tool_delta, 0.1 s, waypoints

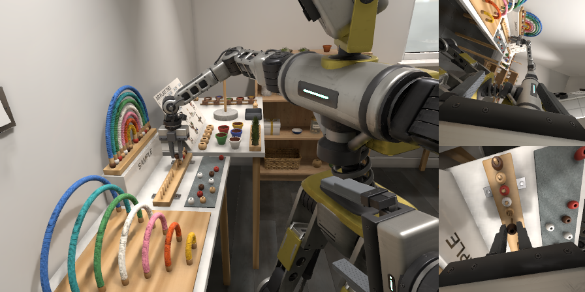R -197 509 1044, 0 100 0, 99 0 -12, 21. L 141 258 295, -27 25 93, -15 -96 22, 110. Base. Camera 587, -2 42 91, 100 5 0

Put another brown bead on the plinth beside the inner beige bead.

R500500525500499500493 L499500500501500500500 B500500500
